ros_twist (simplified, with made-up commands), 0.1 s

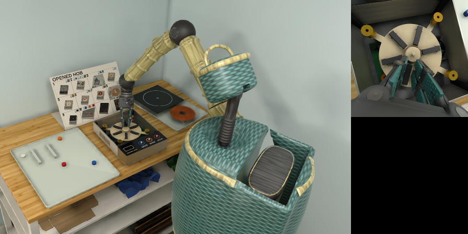R 728 -360 75, -20 27 -94, 78 63 1, 20. Base. Camera -215 926 1233, 37 -74 -57, -86 -50 10

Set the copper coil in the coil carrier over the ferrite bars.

twist: {linear: {x: 0.000, y: 0.000, z: 0.000}, angular: {x: 0.00, y: 0.00, z: 0.00}}
gripper: {position: 0.020}
cmd_vel: {linear: {x: 0.000, y: 0.000}, angular: {z: 0.00}}
